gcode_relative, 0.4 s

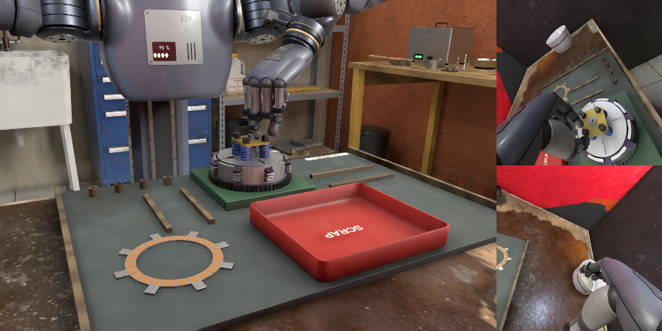R 461 -345 297, 0 0 -100, 92 -39 0, 96, tips 15 -12 123, 21 106 124, 4 106 125, -13 107 122, -28 104 102. L 461 58 112, 0 0 -100, -30 95 1, 6, tips 14 -31 124, 15 -62 125, 7 -43 74, -10 -40 65, -22 -39 59. Camera 1061 -232 268, -87 38 -31, 40 92 2

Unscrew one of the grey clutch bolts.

T2 G91 G1 X-0.6 Y-0.6 Z-0.2 A0.1 B0.2 C-36.4 S5.9
